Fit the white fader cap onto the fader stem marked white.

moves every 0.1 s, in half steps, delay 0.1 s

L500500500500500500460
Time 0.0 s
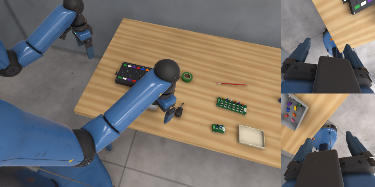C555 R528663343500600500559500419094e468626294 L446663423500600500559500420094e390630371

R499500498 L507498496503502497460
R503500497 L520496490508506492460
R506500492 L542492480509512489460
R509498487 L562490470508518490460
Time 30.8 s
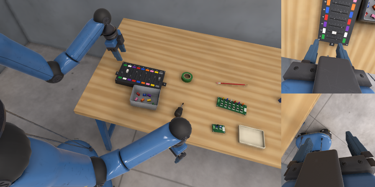C555 R543706318500600500559500419094e472668288 L486680435530595501474509404050e414663389

hold
hold
hold
hold
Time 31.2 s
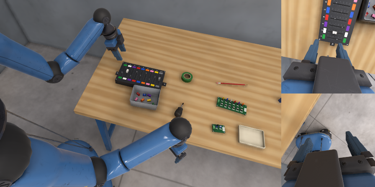C555 R543706318500600500559500419094e472668288 L486680435530595502474510404050e414663389

hold
hold
hold
hold
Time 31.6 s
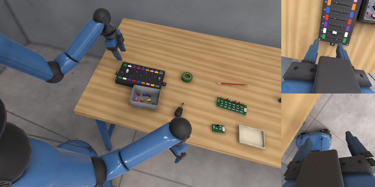C555 R543706318500600500559500419094e472668288 L486680435530595502474510404050e414663389

hold
hold
hold
hold
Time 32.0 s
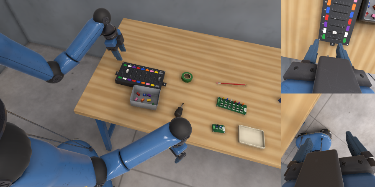C555 R543706318500600500559500419094e472668288 L486680435530595502474510404050e414663389

done
